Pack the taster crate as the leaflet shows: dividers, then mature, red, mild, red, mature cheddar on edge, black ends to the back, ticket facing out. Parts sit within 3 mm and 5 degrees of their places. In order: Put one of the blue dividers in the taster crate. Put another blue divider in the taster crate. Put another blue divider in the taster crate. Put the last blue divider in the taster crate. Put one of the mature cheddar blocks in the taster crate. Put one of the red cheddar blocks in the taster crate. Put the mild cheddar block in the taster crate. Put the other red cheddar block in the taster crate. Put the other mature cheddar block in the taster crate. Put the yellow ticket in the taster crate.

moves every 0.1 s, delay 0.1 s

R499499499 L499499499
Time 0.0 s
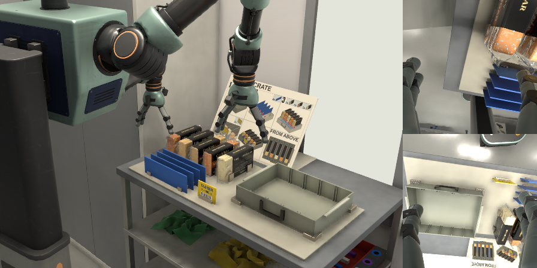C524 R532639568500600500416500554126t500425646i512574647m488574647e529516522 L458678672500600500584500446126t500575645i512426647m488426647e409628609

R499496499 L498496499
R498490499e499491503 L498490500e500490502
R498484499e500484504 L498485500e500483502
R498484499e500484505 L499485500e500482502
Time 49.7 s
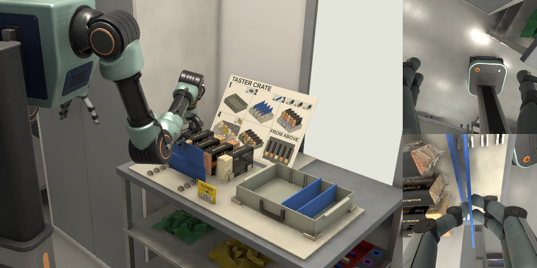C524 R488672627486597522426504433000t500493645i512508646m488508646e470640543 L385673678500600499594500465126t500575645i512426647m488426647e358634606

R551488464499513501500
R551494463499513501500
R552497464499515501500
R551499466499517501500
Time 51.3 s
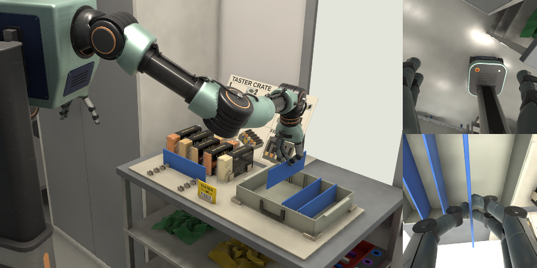C524 R572673591508598520426493567000t500493645i512508646m488508646e519604516 L386673678499600499594500465126t500575645i512426647m488426647e358634606

hold
hold
Rt500524486m500481490
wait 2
R497498499
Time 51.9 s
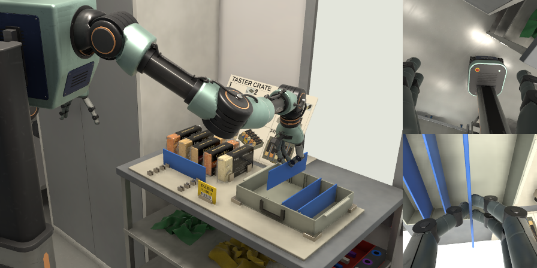C524 R572674591509598520427493568000t500493645i512508646m488508646e518604517 L386673678499600499594500465126t500575645i512426647m488426647e358634606

hold
hold
hold
R500502500498501500500
R500507501497501500500
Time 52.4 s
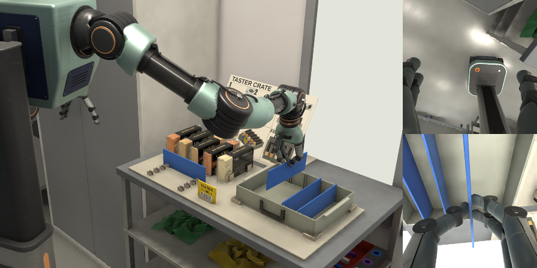C524 R572673590509598520427493568000t500493645i512508646m488508646e518604516 L386673678499600499594500465126t500575645i512426647m488426647e358634606

R499510501498501500500
R499509500
R500507500
R500505501
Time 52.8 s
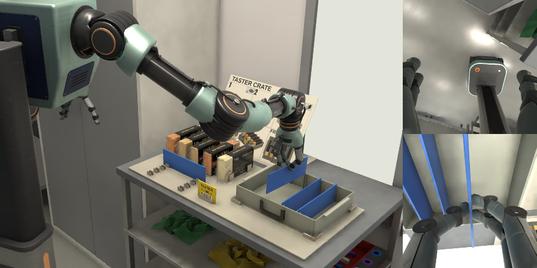C524 R573678591509598517428495569000t500493645i512508646m488508646e517608520 L386673678499600499594500465126t500575645i512426647m488426647e358634606

R500502501
R500500501
hold
hold
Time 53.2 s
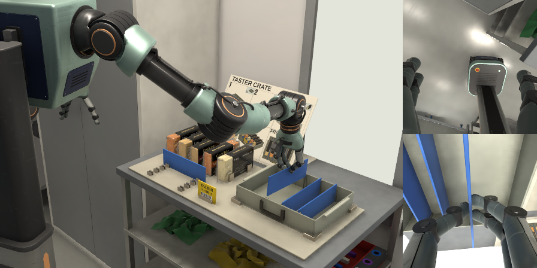C524 R573680592509598517428495569000t500493645i512508646m488508646e516610522 L386673678499600499594500465126t500575645i512426647m488426647e358634606

hold
R499500499501500498500
R498501498502500497500
R497502498502500497500
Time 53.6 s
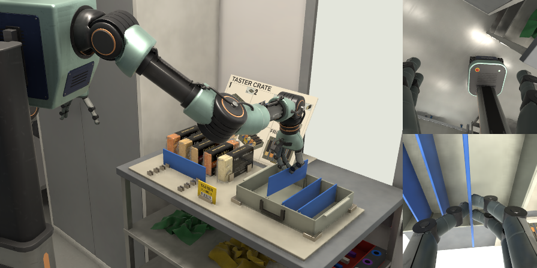C524 R573680592511598517428496569000t500493645i512508646m488508646e516610522 L386673678499600499594500465126t500575645i512426647m488426647e358634606

R497502498502500498500
R498504498503500498500
R497506497503500498500
R497509498502500498500
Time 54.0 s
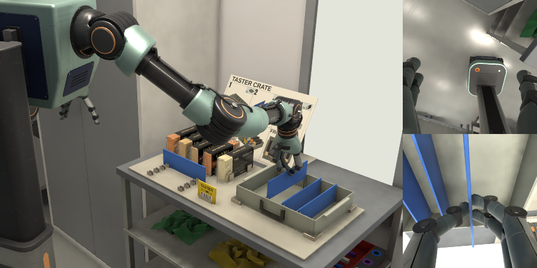C524 R573683591514597521428496569000t500493645i512508646m488508646e515610518 L386673678499600499594500465126t500575645i512426647m488426647e358634606

R498512498
R498515499
R498516499
R498513499
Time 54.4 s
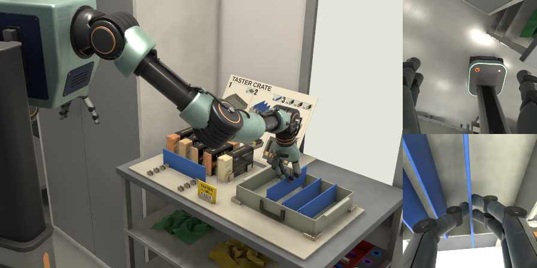C524 R572689591515596522427496569000t500493645i512508646m488508646e513612519 L386673678499600499594500465126t500575645i512426647m488426647e358634606

R499510499
R499507499
R498504499
hold
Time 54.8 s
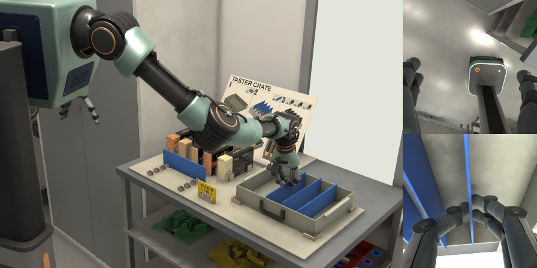C524 R572693591515596522427496569000t500493645i512508646m488508646e511615521 L386673678499600499594500465126t500575645i512426647m488426647e358634606

R499500499t500523487i500479489m500480490
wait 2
Rt500512494i500489495m500490495
R499499499t500501500i500499500m500499500
R499498499t500499500i500501500m500501500
R499497499t500498500i500503500m500503500
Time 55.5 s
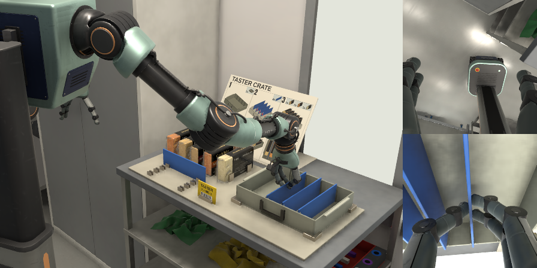C524 R572693591515596522427496569000t500492645i512508646m488509646e511615521 L386673678499600499594500465126t500575645i512426647m488426647e358634606

R499492500t500497499i500503499m500504499
R497483500500499500500i500503500m500503500
R490473504500495500500t500497500i500502500m500501500
R480468509500490500500t500497500
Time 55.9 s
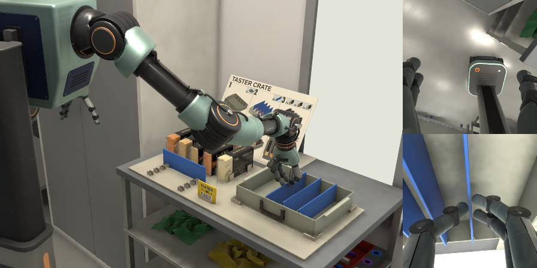C524 R572690591515596522427496568006t500489645i512511646m488512646e512614520 L386673678499600499594500465126t500575645i512426647m488426647e358634606

R465472517499482500500t500497501m500500501
R453481523499475500500i500501501m500501501
R447489527500472500500i500501500
R445494528500470500500i500501500
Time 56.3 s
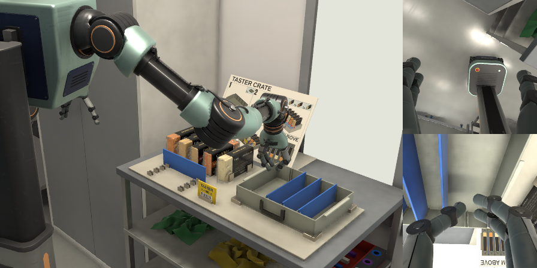C524 R559680598510597524412497548010t500486645i512513646m488513647e513611515 L386673677499600499594500465126t500575645i512426647m488426647e358634606

R446498528500470499500
R446499528500471499500
R446500528500471500500
R446500528500470500500
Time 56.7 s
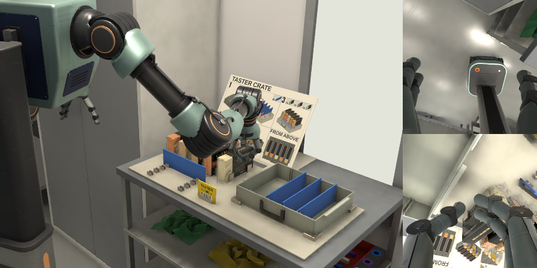C524 R535679610500597526400498506011t500485646i512514646m488513647e505621521 L386673678499600499594500465126t500575645i512426647m488426647e358634606

R446501528500471499500
R447502527500472499500
R448503527500472500500
R451504526500473500500
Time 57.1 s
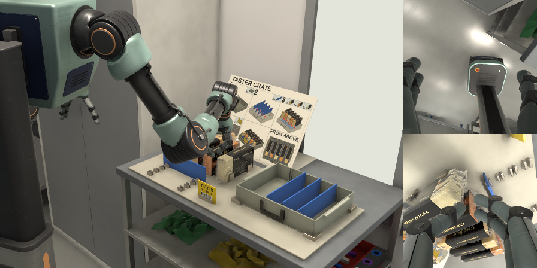C524 R512680622489597523407499463011t500485646i512514646m488513647e490633534 L386673678499600499594500465126t500575645i512426647m488426647e358634606

R456506523500476500500
R463507518500480499500
R476508511500487499500
R486508506501493500500
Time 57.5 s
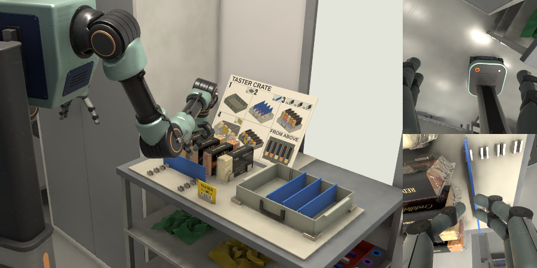C524 R493683632482597518426499432011t500485646i512514646m488513647e475637548 L386673678499600499594500465126t500575645i512426647m488426647e358634606

R495505501501497500500
hold
R500499499
hold
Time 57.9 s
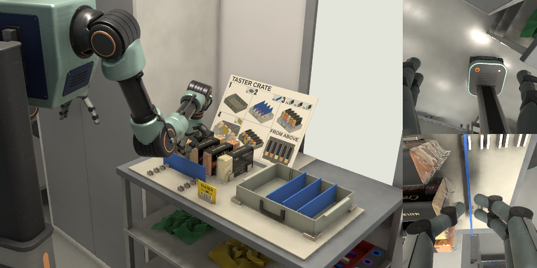C524 R490685634481597517431500427011t500485646i512514646m488513647e472638550 L386673678499600499594500465126t500575645i512426647m488426647e358634606

hold
R499499499
R500499499
R501500498
hold
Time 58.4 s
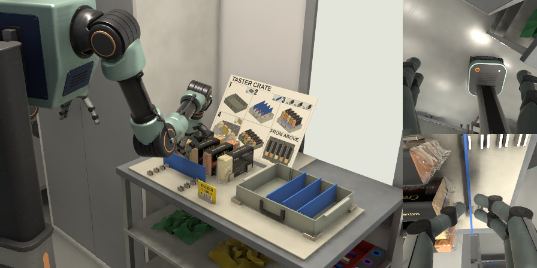C524 R490685634481597517431500428011t500485646i512514646m488513647e472638550 L386673678499600499594500465126t500575645i512426647m488426647e358634606

hold
hold
R498503499501500499500
R498508499502501498500
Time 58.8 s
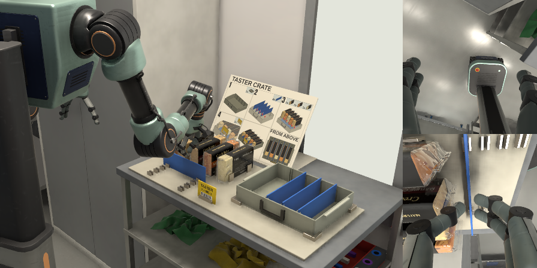C524 R490685634482597518431500428011t500485646i512514646m488513647e472638550 L386673678499600499594500465126t500575645i512426647m488426647e358634606

R498514498502501498500
R498517498502501499500
R499515498
R500510499501500499500
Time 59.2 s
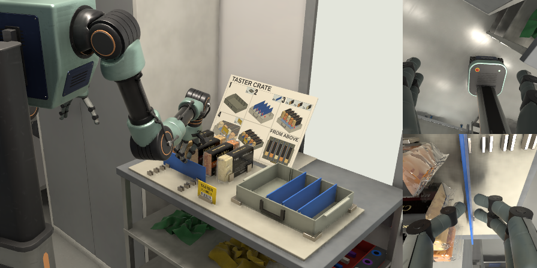C524 R489692634484597520430503429011t500485646i512514646m488513647e470639548 L386673678499600499594500465126t500575645i512426647m488426647e358634606

R500504499
hold
hold
Rt500504500i500496500m500496500
Rt500505500m500495500
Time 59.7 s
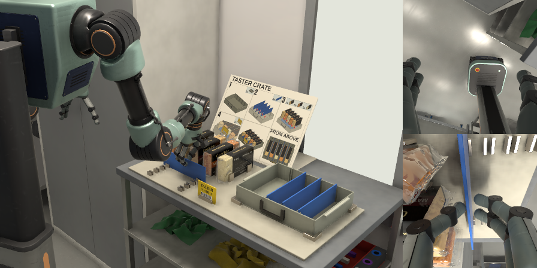C524 R490694634484597521430504428011t500485646i512514646m488513647e469639547 L386673678499600499594500465126t500575645i512426647m488426647e358634606

Rt500505500i500495500m500495500
Rt500505500i500495500m500494500
Rt500501500i500495500m500499500
Rt500501499i500499500m500498499
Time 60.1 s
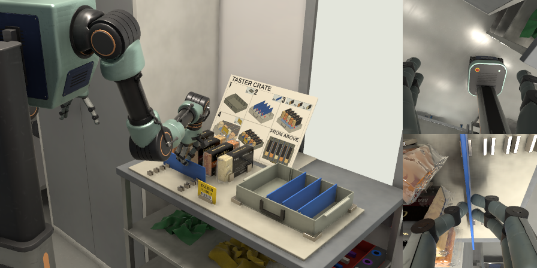C524 R490694634484597521430504428003t500490646i512509647m488509647e469639547 L386673678499600499594500465126t500575645i512426647m488426647e358634606

Rt500511495i500493497m500491496
R499500500t500522488i500486492m500484492
Rt500528483i500480489m500479489
Rt500526484m500479489
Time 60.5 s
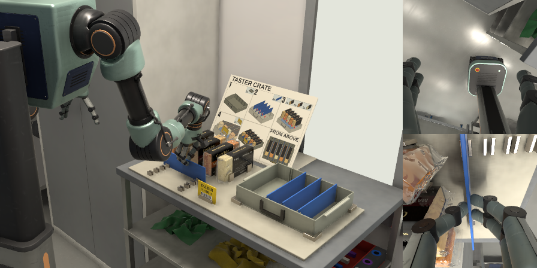C524 R490694634484597521430504428000t500492645i512507646m488508647e469639547 L386673678499600499594500465126t500575645i512426647m488426647e358634606

R499497499
R500492499t500525485
R500483499
R500469499
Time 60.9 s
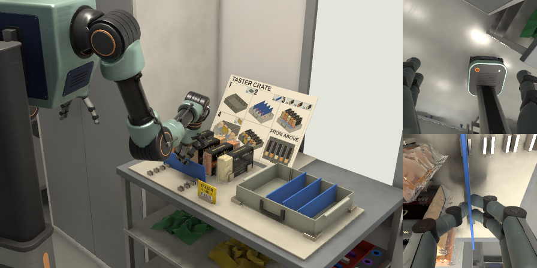C524 R489694634484597521430504428000t500492645i512507646m488507646e469639547 L386673678499600499594500465126t500575645i512426647m488426647e358634606

R500456499
R502447498500502500500
R505445496499504501500
R512457492499508501500
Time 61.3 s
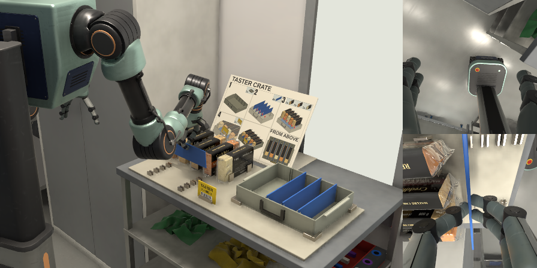C524 R490675634485597521429505429000t500492645i512507646m488507646e472638548 L386673678499600499594500465126t500575645i512426647m488426647e358634606

R520471489499513501500
R530488482498520501500
R540498478498526501500
R546504474498530502500
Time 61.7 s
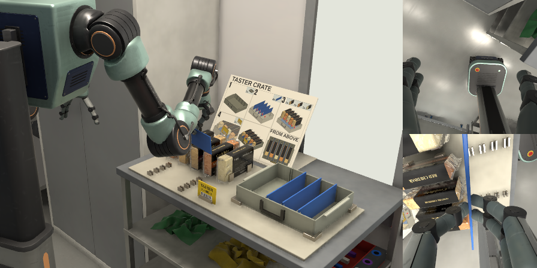C524 R499663629488597522417503445000t500492645i512507646m488507646e484635545 L386673678499600499594500465126t500575645i512426647m488426647e358634606

R550504472498532502500
R551503472499533502500
R552503472499534502500
R552504471499534502500
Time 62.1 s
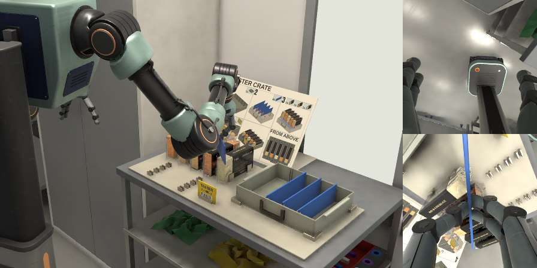C524 R521665618496597523401499489000t500492645i512507646m488507646e501625529 L386673678499600499594500465126t500575645i512426647m488426647e358634606

R551504472499534502500
R550503472499534502500
R548503473500532502500
R540505478500527502500
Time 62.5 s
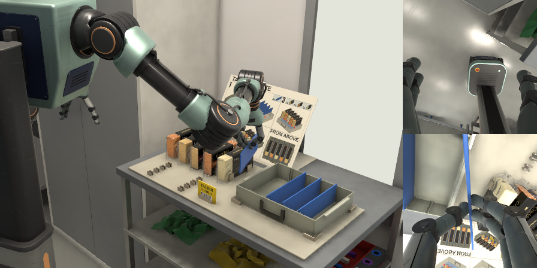C524 R544667606504598521408496540000t500492645i512507646m488507646e513612519 L386673678499600499594500465126t500575645i512426647m488426647e358634606

R531508482500522501500
R518511490500513500500
R507512495500506500500
R500506498
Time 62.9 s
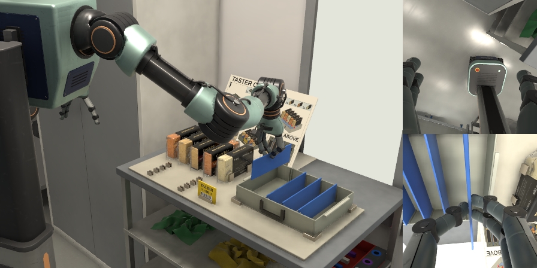C524 R559671598508598519426493567000t500492645i512507646m488507646e516608517 L386673678499600499594500465126t500575645i512426647m488426647e358634606

hold
R498499499
hold
hold
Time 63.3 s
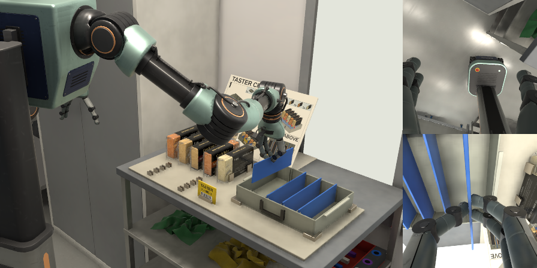C524 R559673598509598519427493568000t500492645i512507646m488507646e515609517 L386673678499600499594500465126t500575645i512426647m488426647e358634606

R499502500499500499500
R499506501499501498500
R498509500
R498510500499500499500
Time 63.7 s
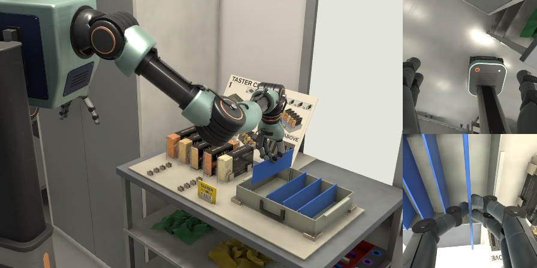C524 R559675598510598518427495568000t500492645i512507646m488507646e514611518 L386673678499600499594500465126t500575645i512426647m488426647e358634606

R500508500
R501505501
R501502501
R500500501
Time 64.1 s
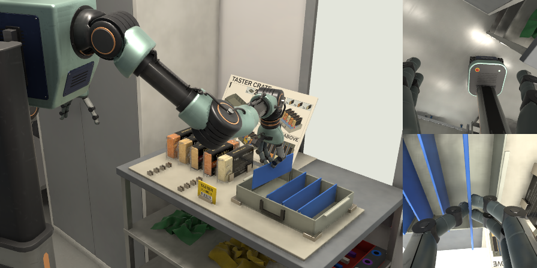C524 R560679599510598517427496568000t500492645i512507646m488507646e512614521 L386673678499600499594500465126t500575645i512426647m488426647e358634606

hold
hold
hold
R499499499501500500500
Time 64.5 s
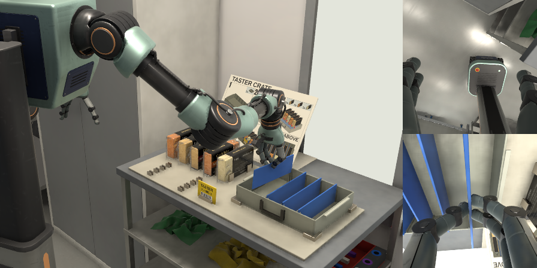C524 R560679599510598517427496568000t500492645i512507646m488507646e512614521 L386673678499600499594500465126t500575645i512426647m488426647e358634606

hold
R499500499502500498500
R499502499503500497500
R498503499504500497500
